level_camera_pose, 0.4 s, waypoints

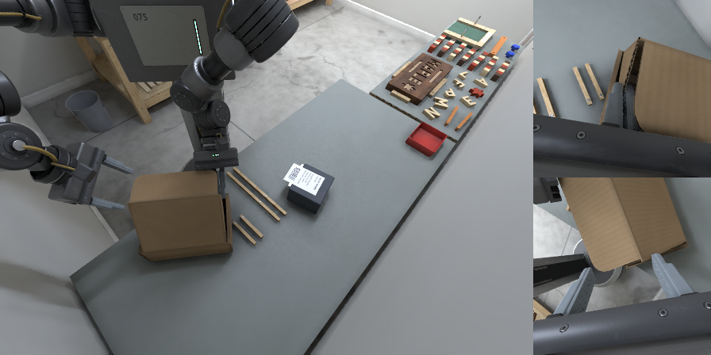R -310 489 274, 38 90 19, -5 23 -97, 75. L -101 581 314, 11 66 -74, -98 -3 -17, 2. Base. Camera 1594, 3 84 54, 100 -4 0
R423622319538590519495523403075 L475645328511566426402497483002 B500500500

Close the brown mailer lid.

R440628317530585542510541409075 L475645328511566425402496483000
